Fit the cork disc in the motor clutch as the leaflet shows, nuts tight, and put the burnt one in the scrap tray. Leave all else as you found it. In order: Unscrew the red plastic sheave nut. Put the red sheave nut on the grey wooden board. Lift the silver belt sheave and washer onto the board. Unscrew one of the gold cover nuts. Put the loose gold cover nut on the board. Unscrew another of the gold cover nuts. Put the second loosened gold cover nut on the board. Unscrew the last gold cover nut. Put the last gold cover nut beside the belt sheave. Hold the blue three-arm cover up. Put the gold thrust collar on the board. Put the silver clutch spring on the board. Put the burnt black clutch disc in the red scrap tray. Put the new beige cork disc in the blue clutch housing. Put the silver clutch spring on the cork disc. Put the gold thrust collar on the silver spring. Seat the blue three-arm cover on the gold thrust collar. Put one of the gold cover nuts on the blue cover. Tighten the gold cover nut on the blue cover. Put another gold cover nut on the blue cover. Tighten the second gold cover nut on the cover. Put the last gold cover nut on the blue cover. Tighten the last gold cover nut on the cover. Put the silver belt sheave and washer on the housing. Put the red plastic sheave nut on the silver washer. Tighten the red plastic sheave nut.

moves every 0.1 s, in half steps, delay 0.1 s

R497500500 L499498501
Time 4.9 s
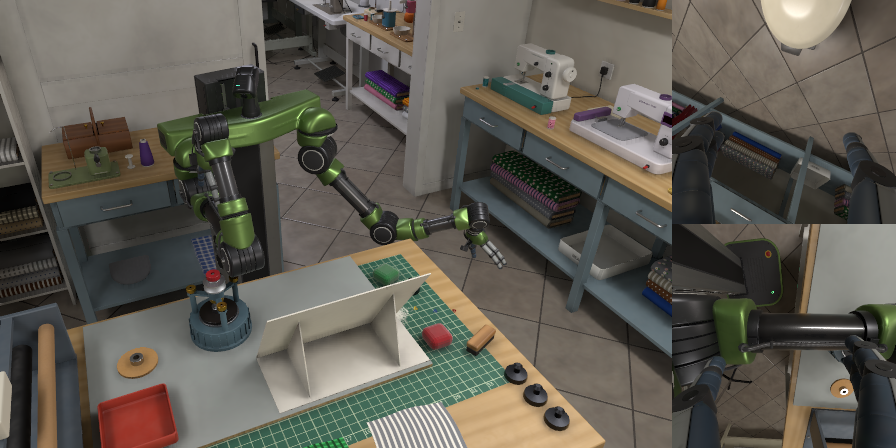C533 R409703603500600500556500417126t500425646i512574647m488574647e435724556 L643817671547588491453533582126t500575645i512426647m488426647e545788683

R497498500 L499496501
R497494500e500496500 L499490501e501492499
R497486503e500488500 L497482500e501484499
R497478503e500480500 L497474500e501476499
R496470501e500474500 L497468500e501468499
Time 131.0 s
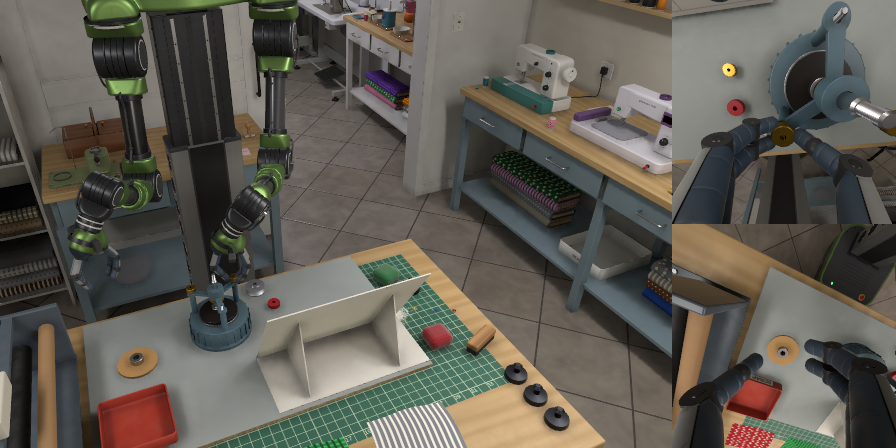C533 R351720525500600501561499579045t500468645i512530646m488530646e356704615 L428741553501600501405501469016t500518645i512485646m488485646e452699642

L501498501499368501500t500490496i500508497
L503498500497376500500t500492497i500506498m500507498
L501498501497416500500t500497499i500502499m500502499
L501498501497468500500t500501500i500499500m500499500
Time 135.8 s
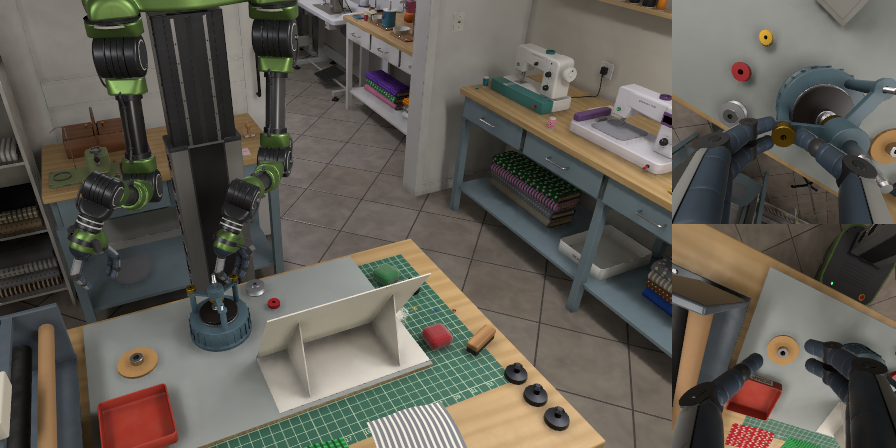C533 R351720525500600501561499579045t500468645i512530646m488530646e356704615 L429741553501600500435501424022t500521645i512482646m488482646e451702651

L500498503500632503500t500501500i500496500m500497500
L500498503500632503500t500497501i500504501m500503501
L500498503500632503500
L500496506501624501500t500496500i500505500m500504500
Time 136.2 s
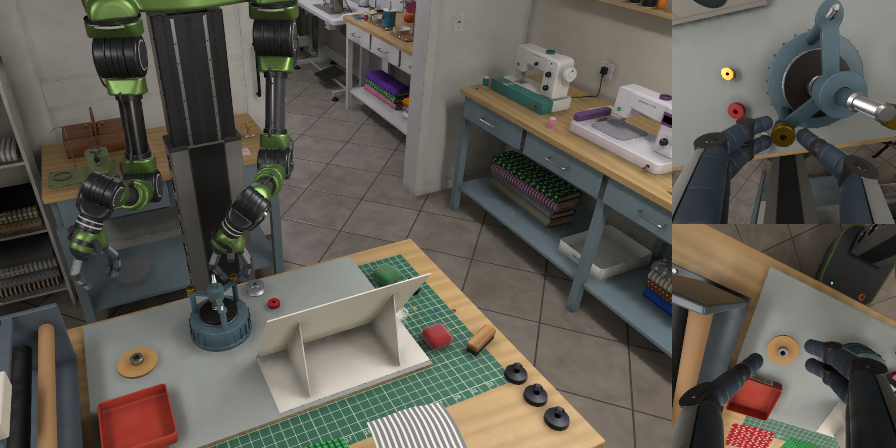C533 R351720525500600501561499579045t500468645i512530646m488530646e356704615 L428741553500600499400500495024t500521645i512481647m488480647e452699641

L500496506501586501500t500495500i500504499m500504500
L501496504503544500500t500497499i500504499m500503499
Lt500494498i500507498m500506498
Lt500491496i500510496m500508497
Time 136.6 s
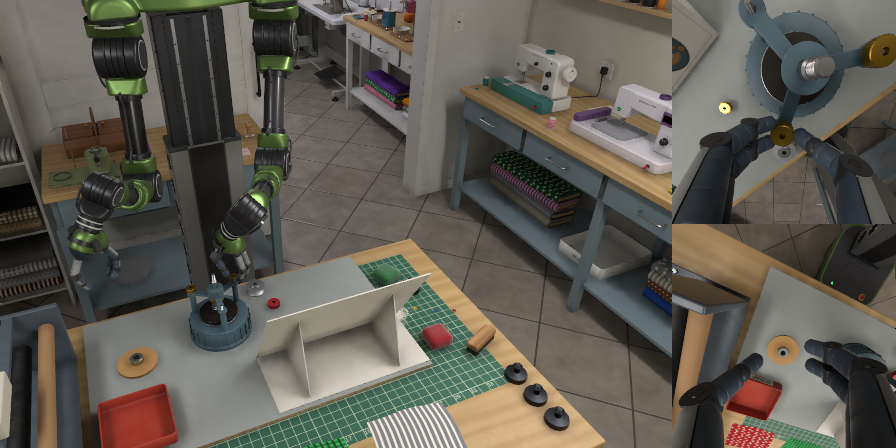C533 R351720525500600501561499579045t500468645i512530646m488530646e356704615 L428740553500600500410500543018t500518645i512483647m488484647e452695632

L500498503500500500500
L500498503500492500500t500490496i500510496m500508497
L500498503500454500500
L501498501500410500500i500510497
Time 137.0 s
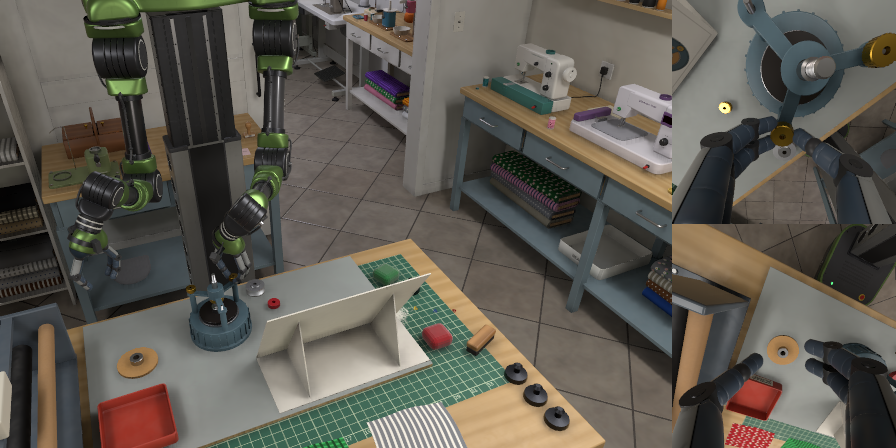C533 R351720525500600501561499579045t500468645i512530646m488530646e356704615 L428741553500600500408500540016t500517645i512484647m488485646e451694632

L501498501500380500500
L501498501499370501500
L501498501497368500500t500490496m500508497
L501498501497366500500
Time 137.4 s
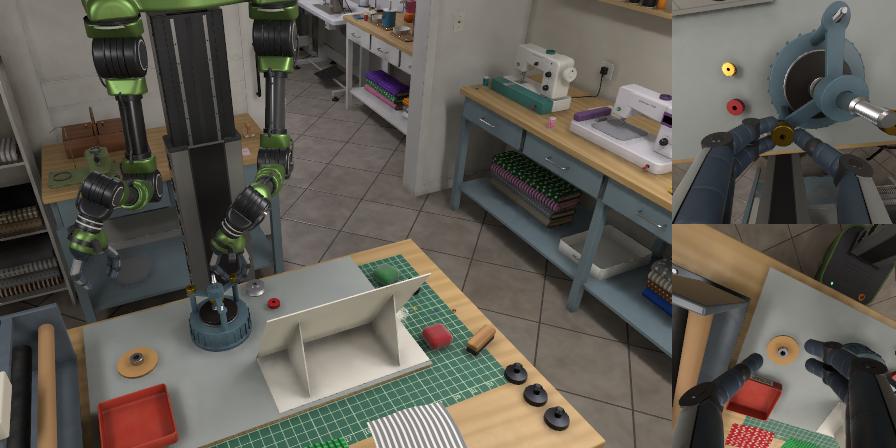C533 R351720525500600501561499579045t500468645i512530646m488530646e356704615 L428741553500600501405500470016t500517645i512485647m488485646e452699641

L503498500497366500500
L503498500497374500500t500492497i500507497m500506498
L501498501497416500500t500497499i500502499m500502499
L501498501497468500500t500501500i500499500m500499500
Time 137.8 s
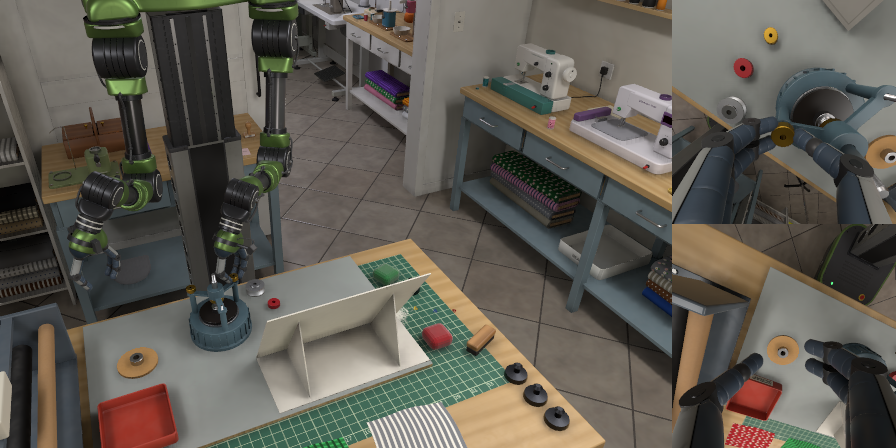C533 R351720525500600501561499579045t500468645i512530646m488530646e356704615 L428741553500600501455501411016t500518645i512485647m488485646e451702651

L501498501499536501500t500502500i500498500m500498500
L500498503500588500500t500503500i500497500m500497500
L500498503500618500500t500504500i500496500m500496500
L498498504499628501500
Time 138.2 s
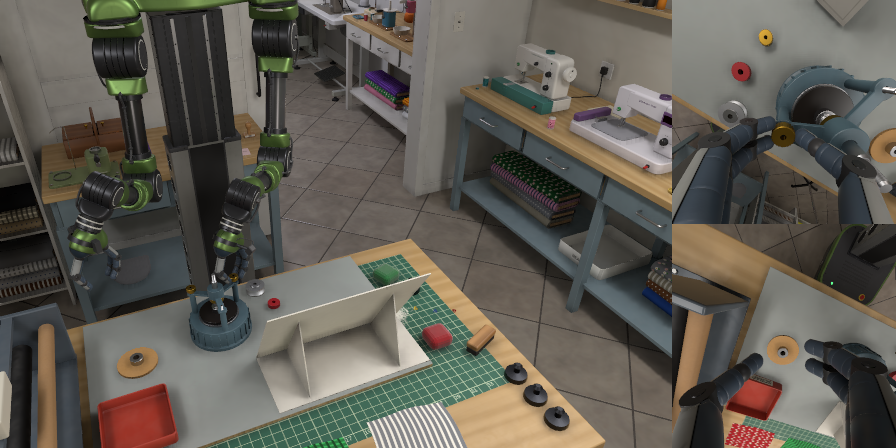C533 R351720525500600501561499579045t500468645i512530646m488530646e356704615 L429740553500600501435501424022t500521645i512482647m488482646e451702651

L500498503499632501500i500496500m500497500
L498498504499632501500t500497501i500505500m500504500
L498498504501632501500
L500496506501626501500t500496500
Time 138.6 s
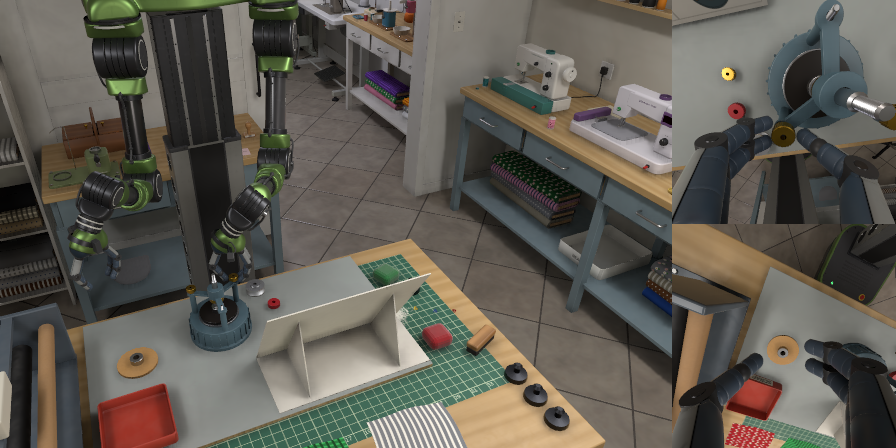C533 R351720525500600501561499579045t500468645i512530646m488530646e356704615 L428741553501600499400501495024t500522645i512481647m488481646e452699641

L501496504503588503500t500495500i500501500m500503500
L500496503501536501500t500497499i500503499
L500498503503466500500t500494497i500507497m500505498
L501500501501412499500t500490496i500511496m500508497
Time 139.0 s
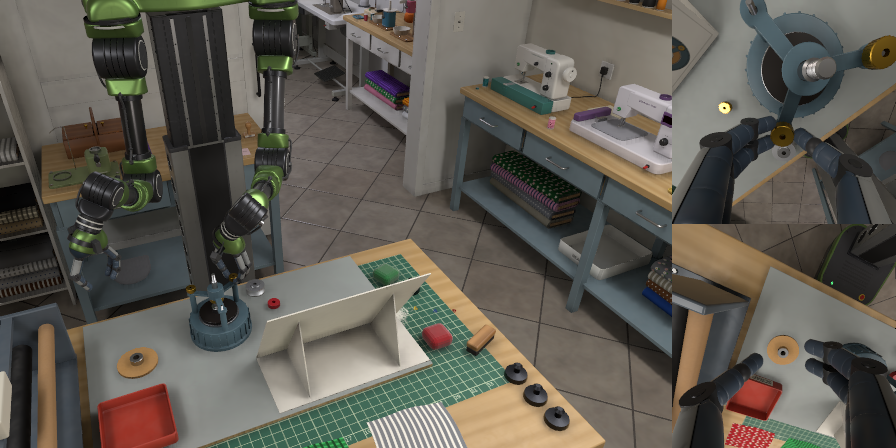C533 R351720525500600501561499579045t500468645i512530646m488530646e356704615 L428740553500600500408500539018t500518645i512483647m488483647e452695632

L501498501500380500500i500509496
L501498501500370500500t500490496i500509497m500509497
L501498501499368501500
L501498501499366501500
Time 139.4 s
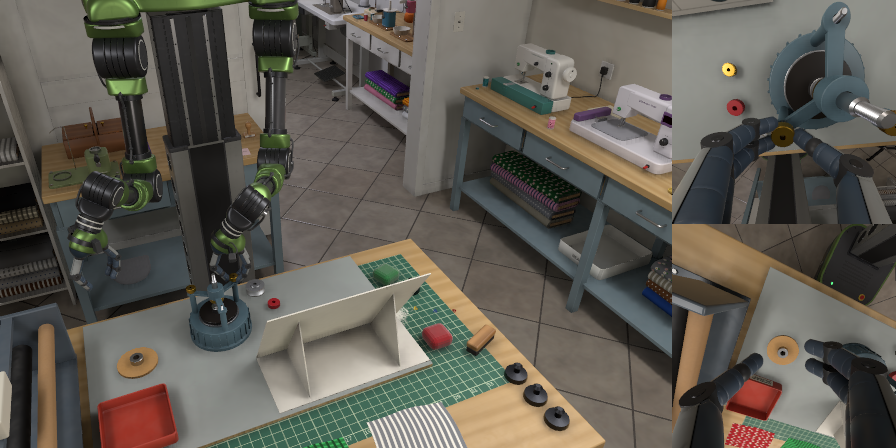C533 R351720525500600501561499579045t500468645i512530646m488530646e356704615 L428741553500600501405501470016t500517645i512485646m488485646e452699642

L501498501497366500500
L501498501497374500500t500492498i500506498m500506498
L501496501497416500500t500497499i500502499m500502499
L501498501497468500500t500501500i500499500m500499500
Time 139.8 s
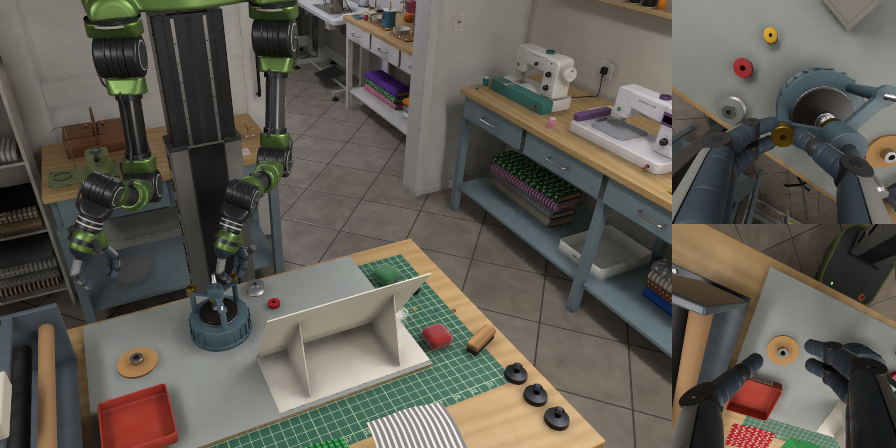C533 R351720525500600501561499579045t500468645i512530646m488530646e356704615 L428741553499600501455501411016t500518645i512485646m488484646e451702651

L501498501499534499500t500502500i500498500m500498500
L500498503499586499500t500503500i500497500m500497500
L500498503500618500500t500504500i500496500m500496500
L498498504499630501500i500497500
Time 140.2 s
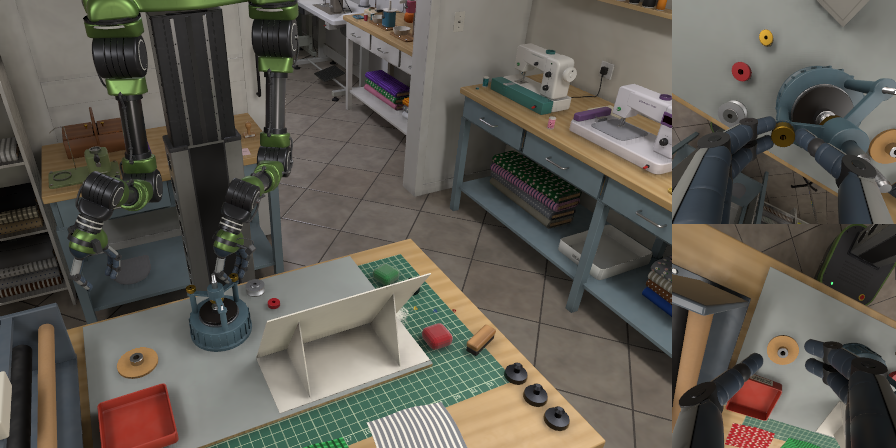C533 R351720525500600501561499579045t500468645i512530646m488530646e356704615 L428740553500600500435501424022t500521645i512482646m488482646e451702651

L500498503499632501500i500496500m500497500
L500498503499632501500t500497500i500504500m500504500
L500498503501632501500
L500496506501626501500t500497501
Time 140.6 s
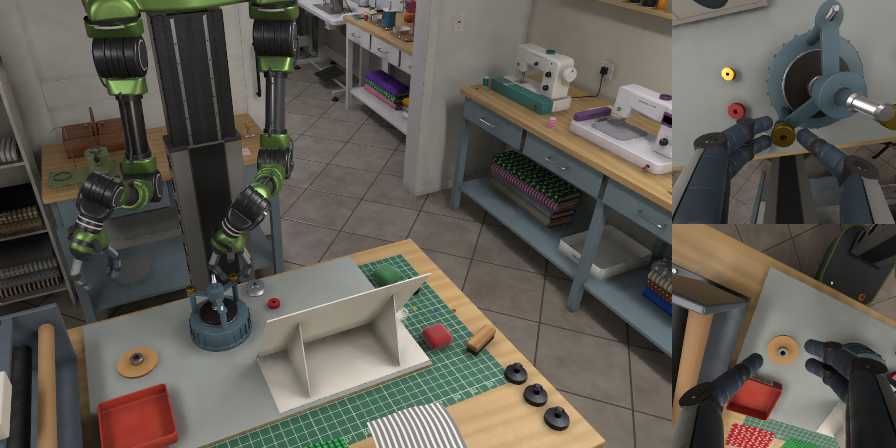C533 R351720525500600501561499579045t500468645i512530646m488530646e356704615 L428741553501600499400501495024t500521645i512481647m488481646e452699641

L500496506501588501500t500497501i500503500m500504500
L501498504501536501500t500496500m500499500
L500498503503466500500t500498499m500502499
L501498501501412499500t500495497i500506498m500506498
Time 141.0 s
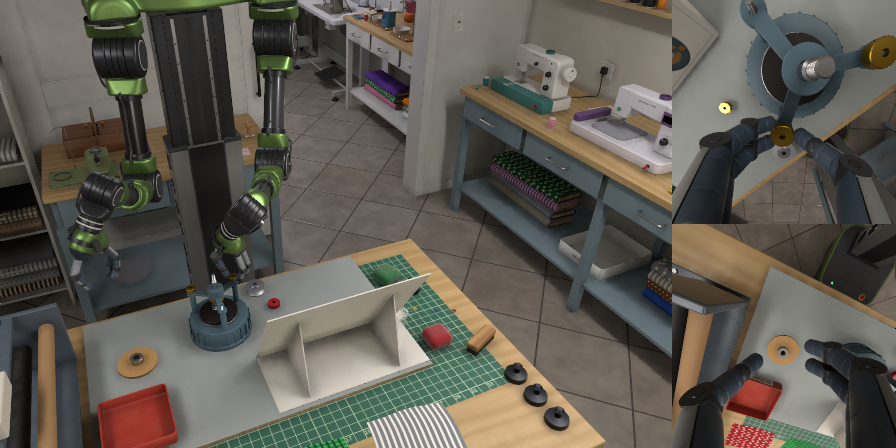C533 R351720525500600501561499579045t500468645i512530646m488530646e356704615 L428740553499600499408500539018t500518646i512483647m488483647e452695633

L501498501501380499500t500491496i500509497m500510497
L501498501500370500500t500490496
L501498501499368501500t500490496i500508497m500509497
L501498501499366501500
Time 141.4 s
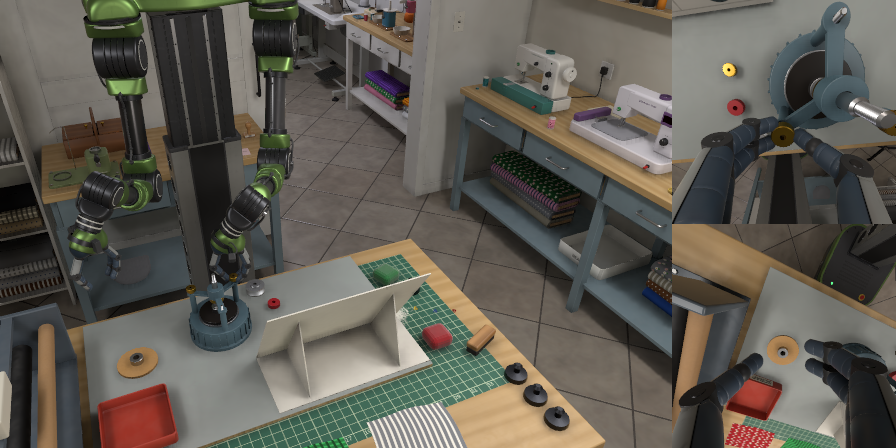C533 R351720525500600501561499579045t500468645i512530646m488530646e356704615 L428740553501600501405501470016t500518645i512485646m488485646e452699641

L501498501497366500500
L501498501497374500500t500492498i500506498m500506498
L501496501496414501500t500497499i500502499m500502499
L501498501497466500500t500501500i500499500m500499500
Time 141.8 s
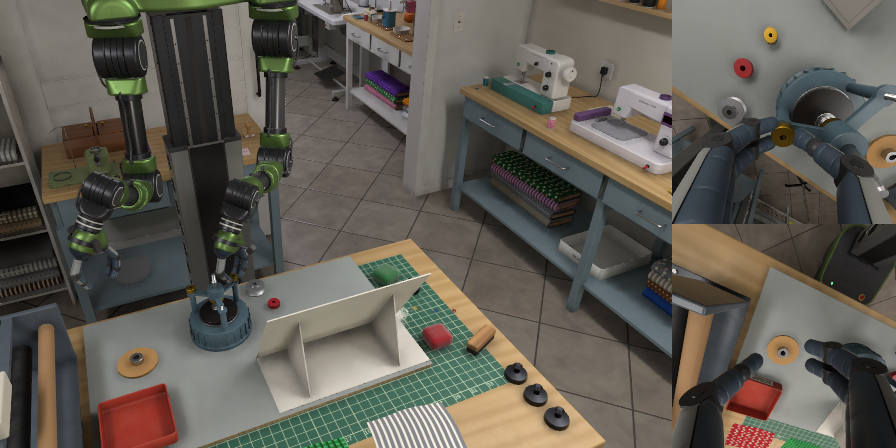C533 R351720525500600501561499579045t500468645i512530646m488530646e356704615 L428740553500600501455501411016t500518645i512485646m488484646e451702651

L501498501499534499500t500502500i500498500m500498500
L500498503499588499500t500503500i500497500m500497500
L500498503499618499500t500504500i500496500m500496500
L498498504499630501500
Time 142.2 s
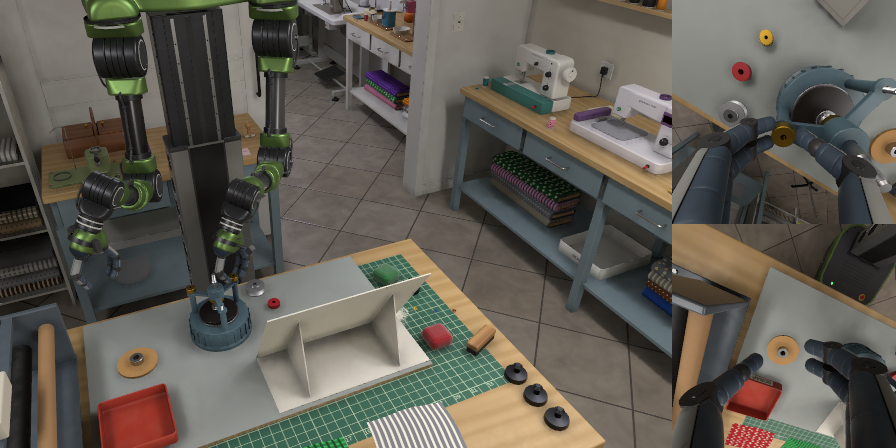C533 R351720525500600501561499579045t500468645i512530646m488530646e356704615 L429740553500600501435501424022t500521645i512482646m488482646e451702651

L500498503499632501500t500501500i500496500m500497500
L500498503500632503500t500497501i500504500m500504500
L500498503501632501500
L501496504501624501500t500496500
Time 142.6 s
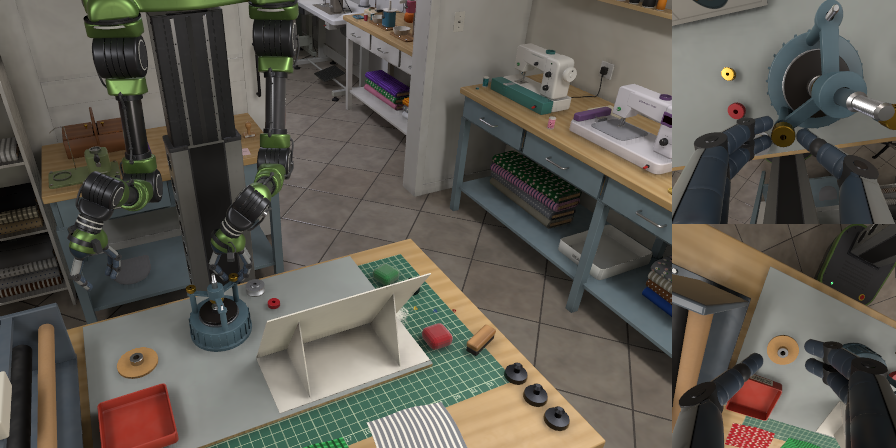C533 R351720525500600501561499579045t500468645i512530646m488530646e356704615 L428741553501600499400501495024t500522645i512481647m488481647e452699641

L500496506501586501500t500495500i500503500m500504500
L500496506501544501500t500497499i500502499m500502499
L501498504t500493497i500506498m500505498
Lt500490495i500510496m500509496
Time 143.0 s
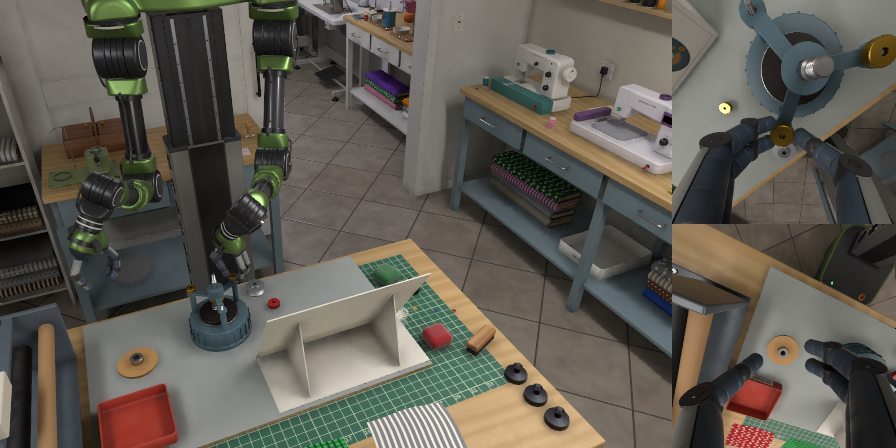C533 R351720525500600501561499579045t500468645i512530646m488530646e356704615 L428740553499600499409500542018t500518645i512483647m488483647e452695633

Lt500491496m500508497
L500498503501492499500t500490496i500510496m500509497
L501498501501454499500t500491497i500510497
L501498501500410500500
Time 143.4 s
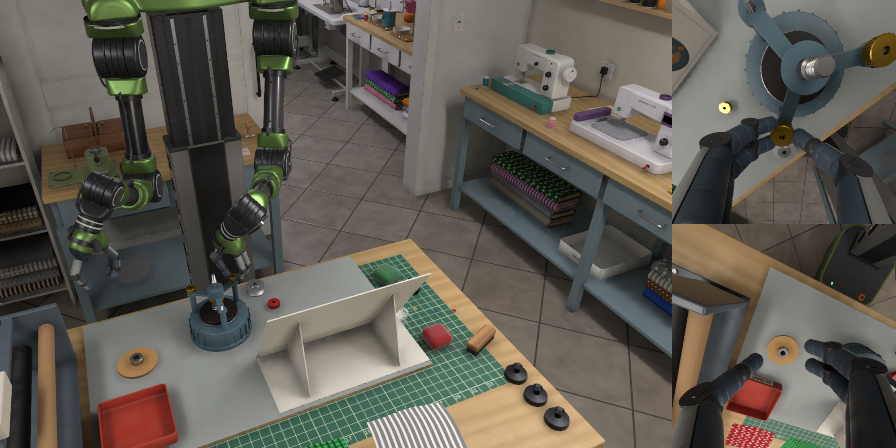C533 R351720525500600501561499579045t500468645i512530646m488530646e356704615 L428740553500600500408500540016t500517644i512484646m488485646e451695632

L501498501500380500500
L501498501499370501500
L501498501499368501500
L503498500497366500500
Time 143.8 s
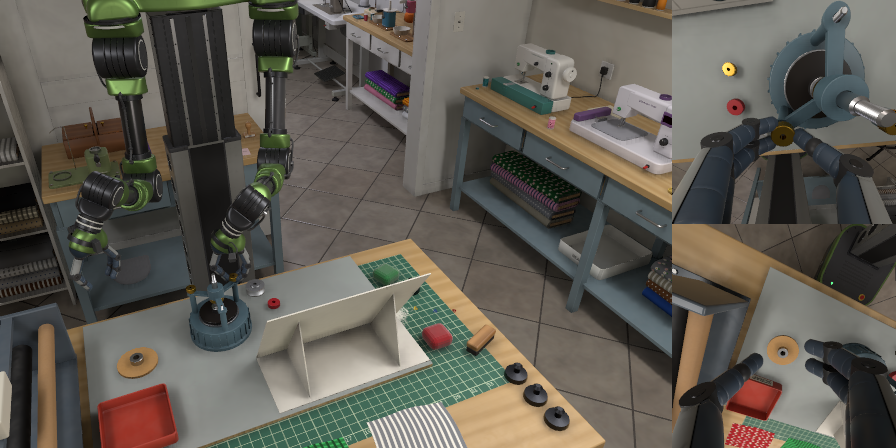C533 R351720525500600501561499579045t500468645i512530646m488530646e356704615 L428740553500600501405500470015t500518645i512485646m488485646e452699642

L503498500497366500500
L503498500497376500500t500492498i500506498m500505499
L503498500497416500500t500497499i500502499m500502499
L501498501497468500500t500501500i500499500m500499500
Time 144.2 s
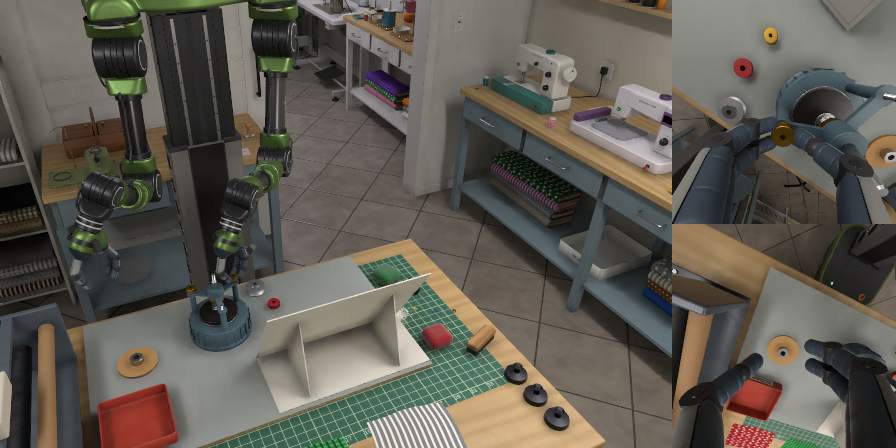C533 R351720525500600501561499579045t500468645i512530646m488530646e356704615 L428740553500600501455500411016t500518645i512485646m488485646e451702651

L501498501500534500500t500502500i500498500m500498500
L500498503500588500500t500503500i500497500m500497500
L500498503500618500500t500504500i500496500m500497500
L498498504499630501500
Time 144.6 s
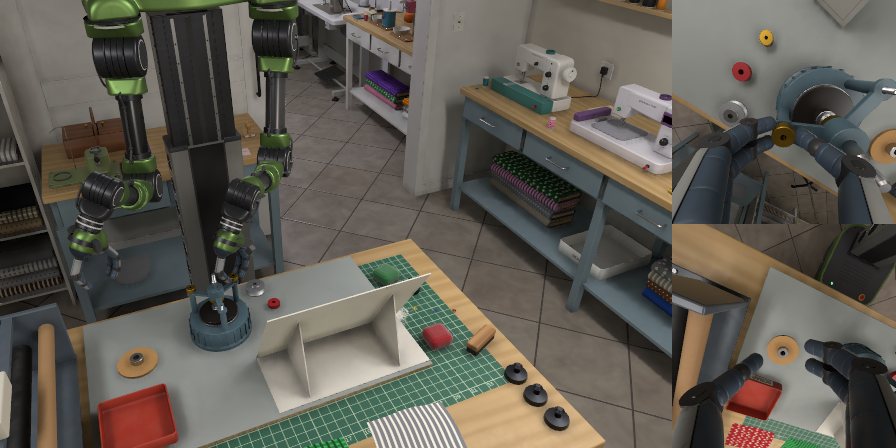C533 R351720525500600501561499579045t500468645i512530646m488530646e356704615 L429740553500600501435501424022t500521645i512482646m488482646e451702651

L498498504499632501500
L498498504500634503500t500496500i500504500m500504500
L498498504501632501500
L500496503501624501500i500505500m500504500
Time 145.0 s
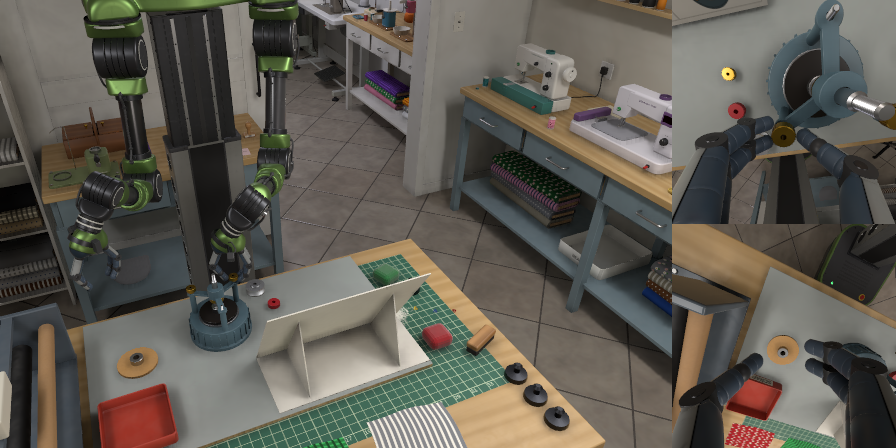C533 R351720525500600501561499579045t500468645i512530646m488530646e356704615 L428741553501600499400501496022t500521645i512482647m488482646e452699641

L501496504501586501500t500496500
L501496504501536501500t500498500
L500498503503468500500t500494498i500504498m500505498
L500500503501414499500t500490496i500508497m500509497
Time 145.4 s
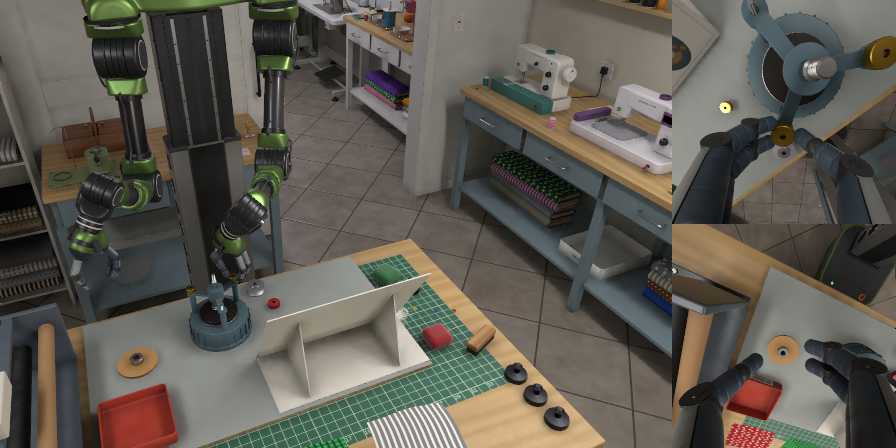C533 R351720525500600501561499579045t500468645i512530646m488530646e356704615 L428740553500600499408500539018t500519646i512484647m488484647e452695633

L501498501500380500500t500490496i500508497
L501498501499370501500t500493498i500506499m500507498
L501498501499366501500t500492497i500506498m500507497
L501498501499366501500t500491496i500507497m500508497
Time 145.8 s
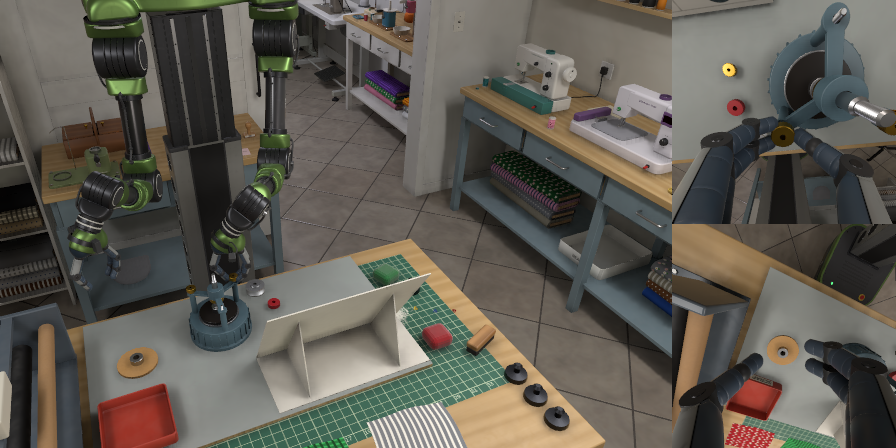C533 R351720525500600501561499579045t500468645i512530646m488530646e356704615 L428740553501600500405501470016t500518645i512485646m488485646e452699642

L501498501499366501500t500489496i500508497m500509497
L503498500497376500500t500492497i500506498m500506498
L500498500497416500500t500497500i500502500m500502500
L501498501497468500500t500501500i500499500m500499500
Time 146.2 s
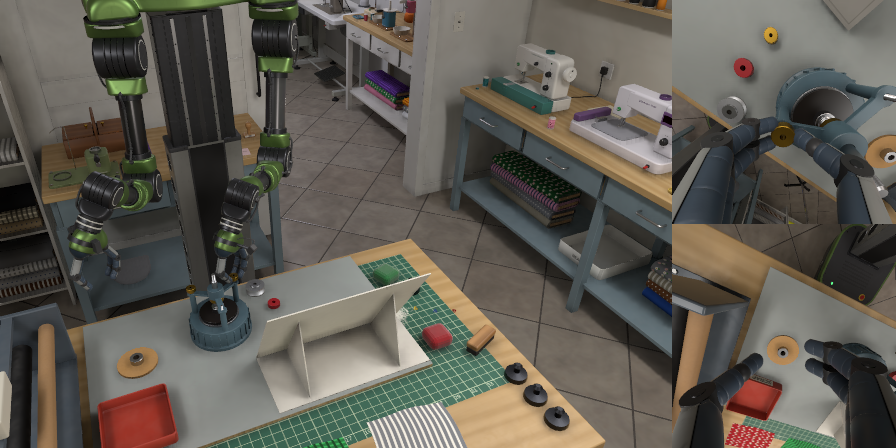C533 R351720525500600501561499579045t500468645i512530646m488530646e356704615 L429740553500600501455501411016t500518644i512485646m488485646e451702651

L500498503499534499500t500502500i500498500m500498500
L501498504499588499500t500499500i500502500m500502500
L500498503500620500500t500495499i500505499m500505499
L500498503499622501500t500491498i500508498m500507498
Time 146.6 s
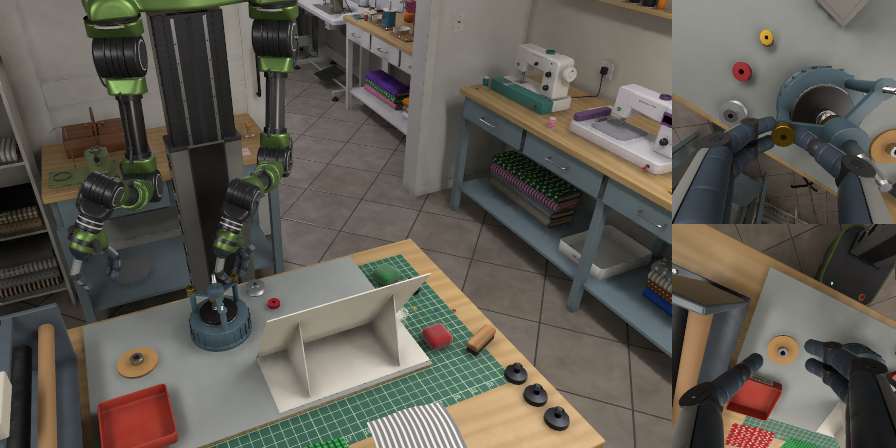C533 R351720525500600501561499579045t500468645i512530646m488530646e356704615 L429740553501600500435501424019t500520645i512484647m488484647e451702651

L499498501497586503500t500489496i500509497m500508497
L499498501500538503500t500488496m500509497
L500498503501472501500t500489496
L501498501501418501500i500509497
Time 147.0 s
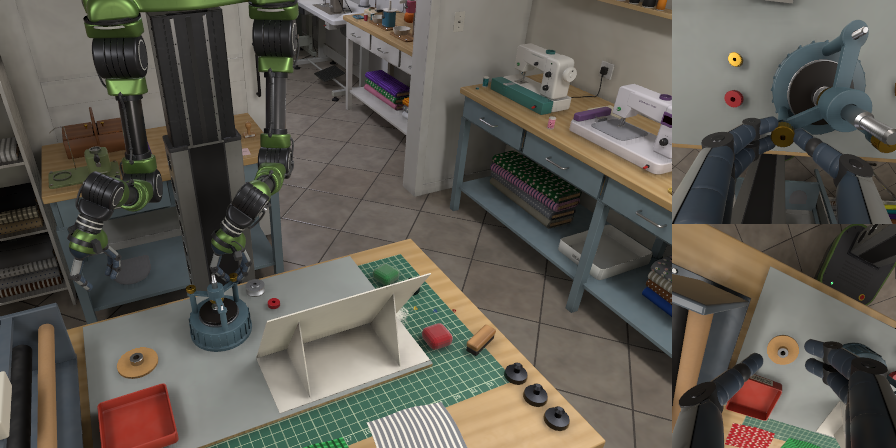C533 R351720525500600501561499579045t500468645i512530646m488530646e356704615 L428740553500600500409500460016t500518645i512485647m488485647e452700645

L501498501500386500500t500492497i500508497m500508497
L503496500499384501500t500493498i500506498m500506498
L501492501497418500500t500492497i500507497m500507497
L501488501t500491497i500508497m500508497
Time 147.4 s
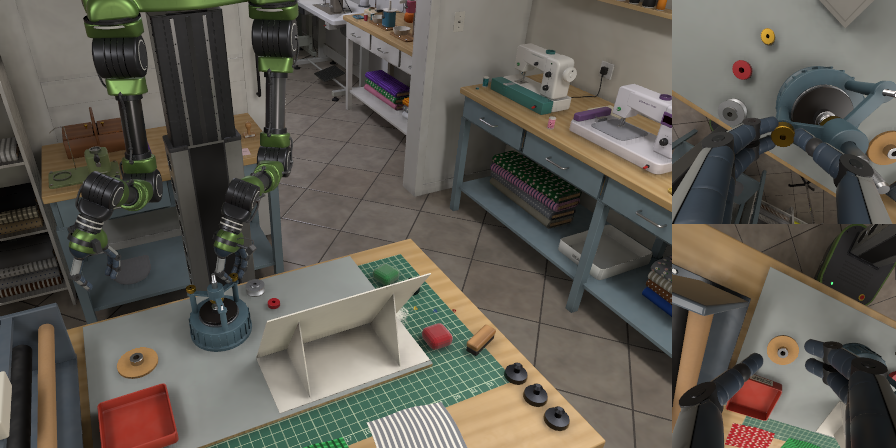C533 R351720525500600501561499579045t500468645i512530646m488530646e356704615 L429740553499600501451500413016t500518645i512485647m488485647e451702651

L501488501t500489496i500509497m500509497
Lt500493498i500506498m500506498
L500496503500500500500
L500498503
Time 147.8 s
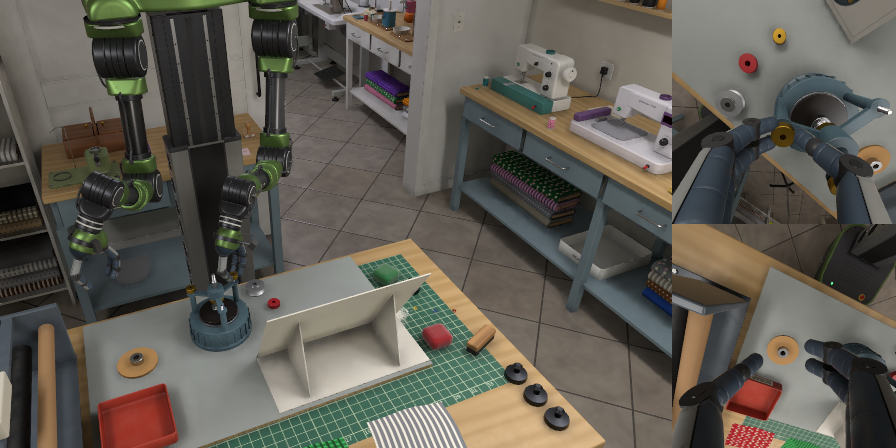C533 R351720525500600501561499579045t500468645i512530646m488530646e356704615 L429739553500600500460500408016t500518645i512485647m488485646e451702652

hold
L501496501
L503484503
L508472506
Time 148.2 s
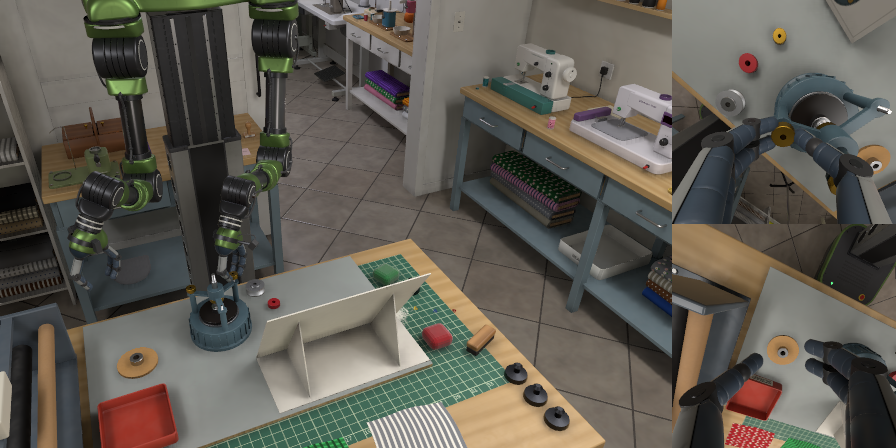C533 R351720525500600501561499579045t500468645i512530646m488530646e356704615 L429738553500600500460500408016t500518645i512485647m488485646e451702652

L525478515
L546496526500504500500
L572522537500508500500
L589544546500514500500
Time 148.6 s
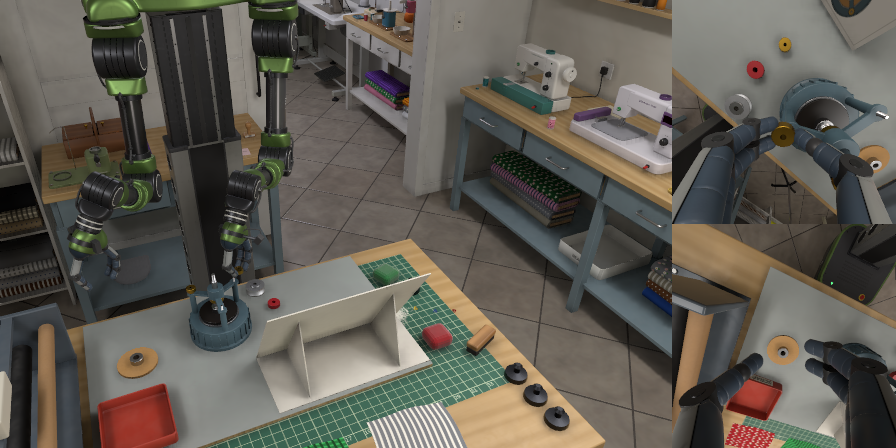C533 R351720525500600501561499579045t500468645i512530646m488530646e356704615 L434736555500600500459500409016t500518645i512485647m488485646e452703654

L598562551500522500500
L600572552500530500500
L597574549500536500500
L589574546500542500500
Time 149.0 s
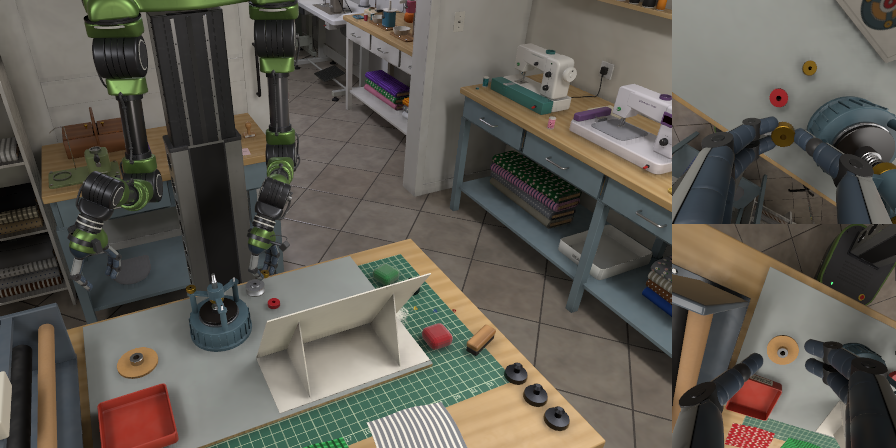C533 R351720525500600501561499579045t500468645i512530646m488530646e356704615 L451747564500600500446500416016t500518645i512485647m488485646e455704663

L579568541499546499500
L572564537499546499500
L565560532499546499500t500492497
L557556529500544500500
